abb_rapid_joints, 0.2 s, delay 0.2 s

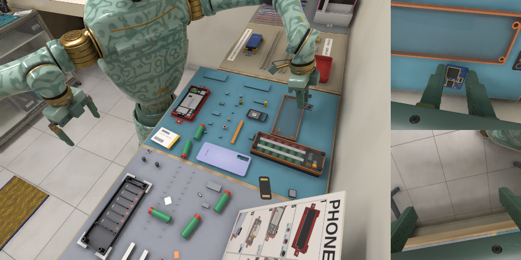R joints 102 90 -66 138 153 -130 67, 342 -358 99, 0 1 -100, -50 87 1, 110. L joints 123 36 -112 76 119 -88 86, 674 274 62, 26 10 -96, -35 94 1, 27. Torso joints 197. Base. Camera 941 -293 610, -56 31 -77, 57 81 -9
T_ROB_R: MoveAbsJ [102.0,89.9,-66.2,137.7,153.2,-130.3,67.1], vmax, fine, tool0;
T_ROB_R: g_MoveTo 110.0;
T_ROB_L: MoveAbsJ [122.8,35.5,-112.4,76.0,118.6,-88.2,85.6], vmax, fine, tool0;
T_ROB_L: g_MoveTo 27.5;
Set_torso [196.8];
Set_base [0.0,0.0,0.0];

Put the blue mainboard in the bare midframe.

T_ROB_R: MoveAbsJ [102.0,89.9,-66.2,137.7,153.2,-130.2,67.0], vmax, fine, tool0;
T_ROB_L: MoveAbsJ [129.1,33.3,-116.2,95.2,120.0,-87.2,107.1], vmax, fine, tool0;
T_ROB_L: g_MoveTo 26.0;
Set_base [0.0,-0.1,0.0];
